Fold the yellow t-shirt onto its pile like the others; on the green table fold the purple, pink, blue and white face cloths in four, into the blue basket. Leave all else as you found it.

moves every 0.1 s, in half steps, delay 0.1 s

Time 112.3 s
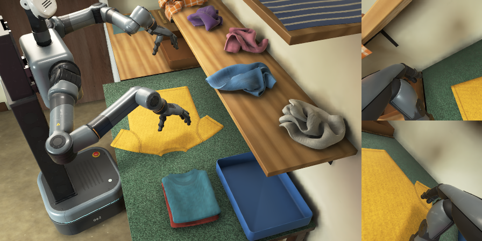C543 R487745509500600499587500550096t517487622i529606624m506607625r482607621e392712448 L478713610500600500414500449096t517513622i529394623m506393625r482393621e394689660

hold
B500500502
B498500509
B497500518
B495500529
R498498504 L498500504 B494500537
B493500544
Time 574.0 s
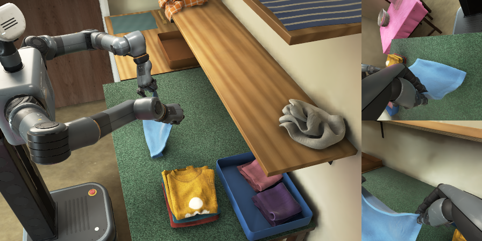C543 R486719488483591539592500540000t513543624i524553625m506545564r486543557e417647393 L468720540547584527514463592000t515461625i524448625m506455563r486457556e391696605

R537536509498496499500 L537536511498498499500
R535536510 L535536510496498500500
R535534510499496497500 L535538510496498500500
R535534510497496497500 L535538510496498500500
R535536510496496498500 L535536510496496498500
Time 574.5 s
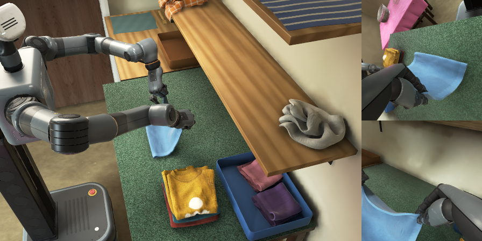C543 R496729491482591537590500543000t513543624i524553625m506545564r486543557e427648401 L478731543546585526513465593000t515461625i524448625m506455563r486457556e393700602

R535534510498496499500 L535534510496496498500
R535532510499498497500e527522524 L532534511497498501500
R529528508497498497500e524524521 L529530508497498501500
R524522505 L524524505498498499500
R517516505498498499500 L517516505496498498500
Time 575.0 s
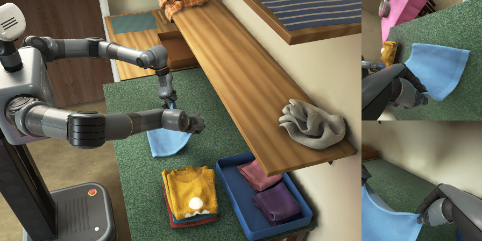C543 R505738493482592534589500546000t513543624i524553625m506545564r486543557e436653409 L488741546545586524511468594000t514461625i524448625m506455563r486457556e396703598

R513512505 L511510505
L506504502
hold
hold
hold
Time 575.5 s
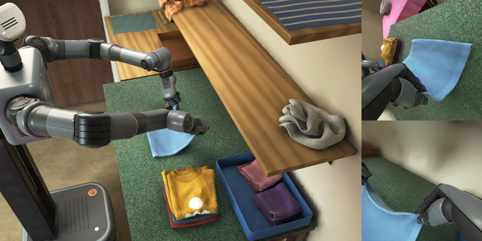C543 R508741494482593533588500547000t513543624i524553625m506545564r486543557e438655412 L491743547545586523510469595000t514461625i524448625m506455563r486457556e397703596

hold
R508500501501500498500 L507502503501500498500
R517502505502498496500 L516502504500498494500
R525504508504498495500 L526502506499498491500
R533504509504498495500 L530504510498498488500
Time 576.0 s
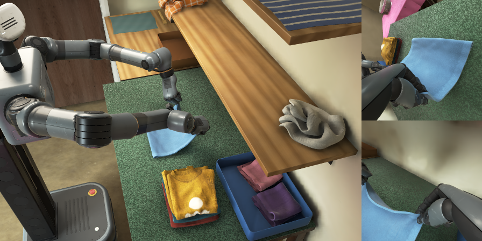C543 R510741495483593533588499547000t513543624i524553625m506545564r486543557e438656412 L492743547547585524509469595000t514461625i524448625m506455563r486457556e397704596

R537502511503498493500 L535504510499498487500
R537502511503498493500 L535506510499498487500
R537502511505498493500 L535504510500498485500
R535504510505500493500 L535504510502498486500
R535504510503500493500 L535504510501498487500
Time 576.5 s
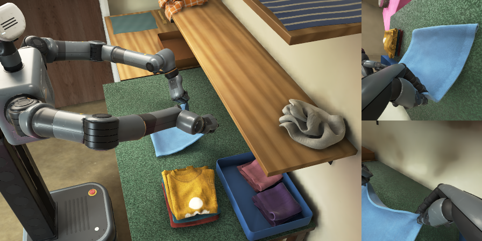C543 R520742497488592537587492549000t513543624i524552625m506545564r486543557e442663416 L502745550556579524503469595000t514461625i524448625m506455563r486457556e398705594

R535502510502498494500 L532504511499498487500
R527502509502498494500 L527504509498498488500
R519502506 L519502506499500493500
R510500502 L510498502500500496500
R504498500503500499500 L502498501
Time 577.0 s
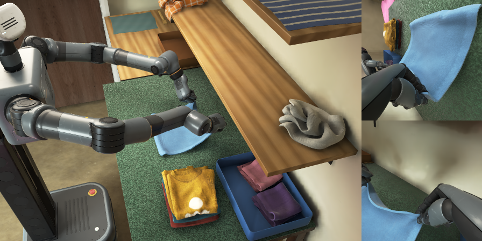C543 R528744500492592538586487549000t513543624i524552625m506545564r486543557e445669420 L511746552563573524499469595000t514461625i524448625m506455563r486457556e399706592

hold
hold
hold
hold
R492496499498498499500 L494496500502500501500
R486494497e495478496 L490492498501500503500
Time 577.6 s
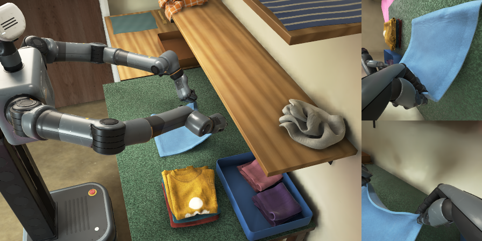C543 R529743500492592539586486549000t513543624i524552625m506545564r486543557e445670419 L511745552564573525498469595000t514461625i524448625m506455563r486457556e399706592

R479490494499498497500e493470491 L483490495501502503500
R472486495498496495500e489468485 L476486495503502503500
R464486492496496494500 L470484494504502506500
R459486490496496494500 L464484494503502508500
R455490488496494494500e480468475 L460488492504504506500
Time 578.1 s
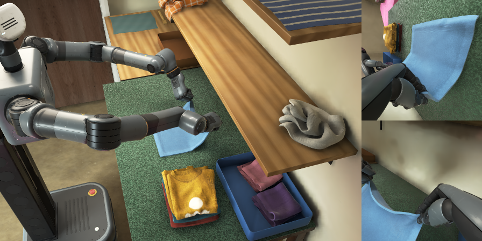C543 R522741498495593537584484552000t513543624i524552625m506545564r486543557e442662417 L505743551562574526501467594000t514461625i524448625m506455563r486457556e398705594

R450496490498492495500e476502453 L456494491502502505500
R446504489500492494500e473532439 L456500491502502505500
R448504490501492492500e470538440 L456502491503502503500
R451504489501492492500e470538447 L457502489503502503500
R450504490502492490500e469534453 L456504491503502503500
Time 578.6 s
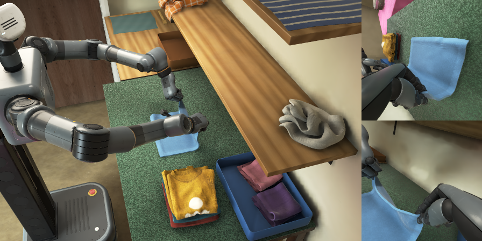C543 R509740495498594535579480558000t513543624i524552625m506545564r486543557e435663404 L494741549559576526504465593000t514461625i524448625m506455563r486457556e392706599

R451506489502492490500e468530457 L456506491503502503500
R451508489503492493500 L458508492503502503500
R454514490503492493500 L461512490503502503500
R456520491503492493500 L460518492503502503500
R456524491503492493500 L463522491504502502500
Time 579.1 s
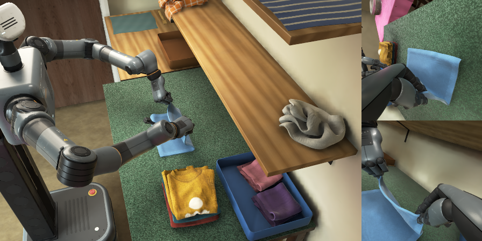C543 R496742492504593536573473563000t513543624i524552625m506545564r486543557e426672393 L482743546557577527507462592000t514461625i524448625m506455563r486457556e387707603

R459526490503492493500 L464526492504502502500
R461530490503492493500 L466528493503502503500
R463532491503492493500 L467528491
R464532492504492491500 L469528492502500501500
R466530493504492491500 L469528492502500501500
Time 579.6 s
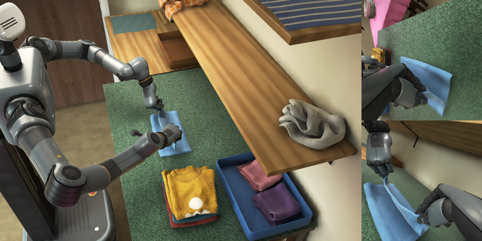C543 R485749489508592538566466567000t513543624i524552625m506545564r486543557e418683386 L472750544556577528510460591000t514461625i524448625m506455563r486457556e381710606

R471528491503494493500 L474524494502500501500
R477524493504496495500 L480522496502500501500
R483520495503496497500 L484516496
R488514497502498496500 L490512498
R494506498 L496506500
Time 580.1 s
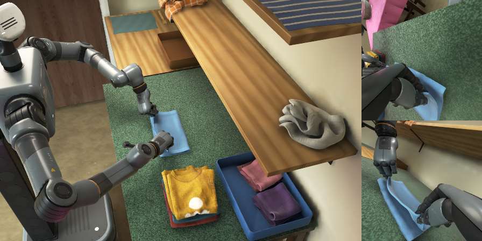C543 R477756488512590542559460570000t513543624i524552625m506545564r486543557e410694382 L465757542556577530510458590000t514461625i524448625m506455563r486457556e377713606

L498502499
hold
hold
L500498500
hold
Rt505510496i499489495m500500502r500499502 Lt504487495i499511495m500501503r500501502
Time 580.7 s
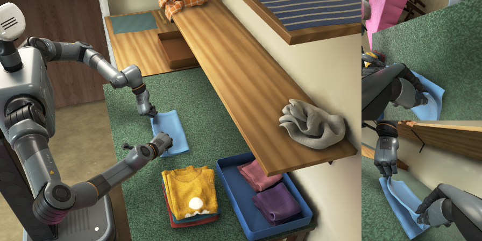C543 R477757487513590542559459570000t513543624i524552625m506545564r486543557e409696382 L465758542556577530510458590000t514461625i524448625m506455563r486457556e377713606

R499500502t504495499i500503499m500499503r500497506 L499500502t503502498i501494500m500502507r500501505
Rt503484500i501515500m500499509r500499507 L498500504t503513499i502486500m500501507r500503507
R500500500t505482500i502516500m500500507r500498507 L495500502t503515500i501484500m500501508r500501506
R493500491t503485500i501514500m500500506r500499505 L484498498t501513500i501487499m500500506r500501505
R483498482t501494500i500505500m500500504 L474498494t500505500i500495500r500500504
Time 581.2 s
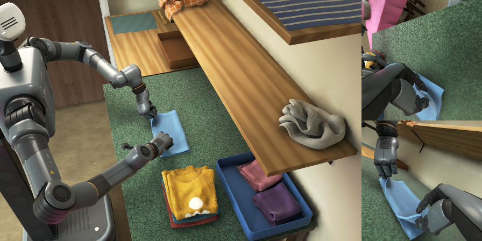C543 R477757487513590542559459570006t516531624i525563625m506544571r487541564e409696382 L464757543556577530510458590006t517470624i525437625m506457571r487459563e376713607

R478496480i500501500 L468496493
R480496481i500498500 L466496493i500501500
R480496481t500501500 L468496493i500501500
R482498482i500499500 L472498495
R490500487 L482498497
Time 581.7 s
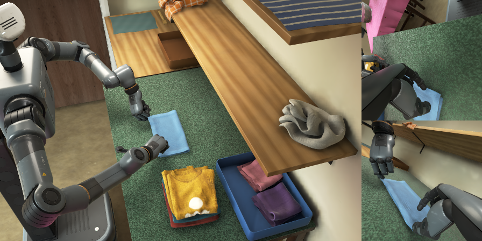C543 R472756482513590542559459570014t517525624i525567625m506544575r487540567e402694378 L456757541556577530510458590014t517475624i525433625m506457575r487459567e372714609

hold
R500500500 L500502500
hold
hold
hold
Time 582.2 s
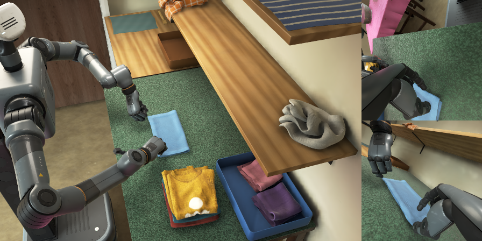C543 R470756481513590542559459570014t517525624i525567625m506544575r487540567e400693378 L454757540556577530510458590014t517475624i525433625m506457575r487459567e370714609

R498498499498498499500t500494500i501506500 L498496499500498500500t500505500i500494500
R495496496497496501500t500490500i501510500 L497492501497496503500t500509500i501491500
R493494495496494500500 L497488501496494505500t500508500
R492494493494492500500 L496486500493494506500
R489492489493490501500 L496482500490492509500i500499500
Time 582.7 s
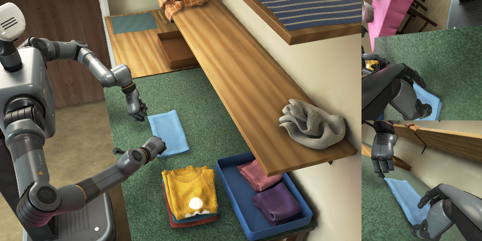C543 R469756480511591540557461572026t517517624i526576625m506544575r487540567e401690377 L453755540554579530508460591025t517482624i526425625m506457575r487459567e371713610

R487490488491490501500 L497480503491488511500
R486488486489488500500 L498480504491488511500
R486486481489486500500 L498482504488488513500
R489484478489486500500 L500484504487486512500
R489484478491488501500 L503488503487486512500
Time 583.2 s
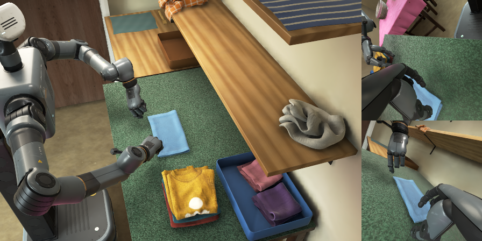C543 R466753476507594533549468581028t517516624i526577625m506544575r487540567e404676378 L452750541542586527502470595027t517483624i526424625m506457575r487459567e371712610

R492484477490488503500 L505494504487486512500
R492486477488486502500 L507496503487486510500
R493484475488486497500 L511496505487488510500
R492482473491488496500 L515496506485486509500
R490480472491488496500 L519496508485486509500
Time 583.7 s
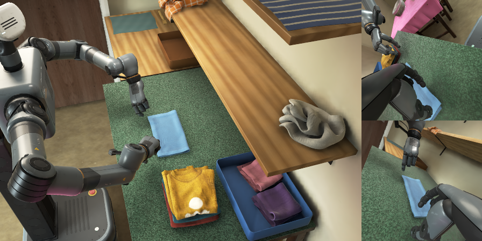C543 R463748470504597524538476589028t517516624i526577625m506544575r487540567e404664379 L453749542530593520492482598027t517483624i526424625m506457575r487459567e372712610

R491480470488486497500 L520496508487486510500
R496480468489486495500 L522496509485486509500
R496480466491488496500 L525498508485488509500
R497480464491488496500 L527500509485488509500
R502480464489486495500 L527498509487486510500
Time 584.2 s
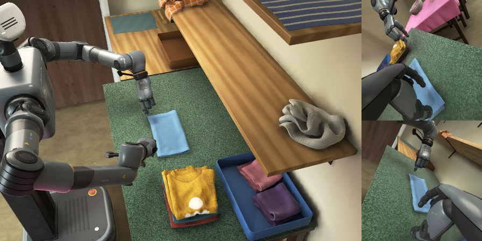C543 R461743460506599515526484595029t517516624i526577625m506544575r487540567e398658379 L459748544519598510480494598027t517483624i526424625m506457575r487459567e373713608

R504482465489486495500 L527500509488484508500
R506486464491488496500 L527502509486484507500
R510488461491488494500 L529506509487484505500
R511490457490488494500 L530508510487484505500
R511492457491490494500 L533510509489484506500
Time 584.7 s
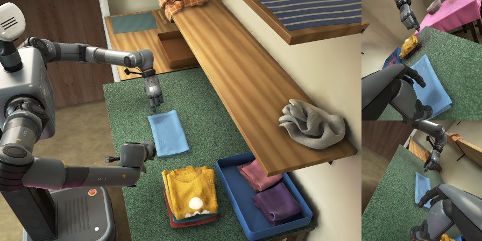C543 R463738450509599506514492599029t517516624i526577625m506544575r487540567e394654379 L466748546511599499466504594027t517483624i526424625m506457575r487459567e376715606

R512494460493490495500 L533512509490486504500
R509496467493492497500 L527512507492488503500
R509496473494494498500 L523510507492490503500
R506496479496496498500 L517506505495492502500
R503498486496496498500 L514504503497494501500
